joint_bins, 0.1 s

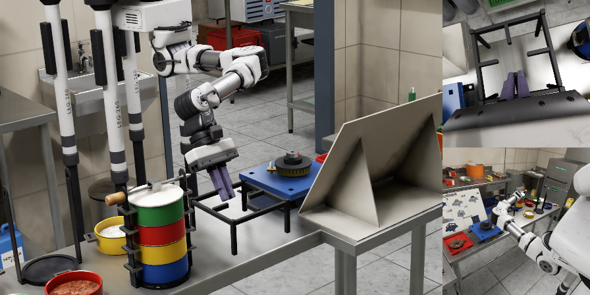R joints 2 96 94 76 114 76 -72, 828 -411 92, 52 -10 -85, -17 -98 0, 8. Torso joints 677. Camera 1888 -1534 760, -65 68 -34, 74 67 -5

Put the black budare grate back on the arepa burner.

127 132 125 129 125 131 130 0 128
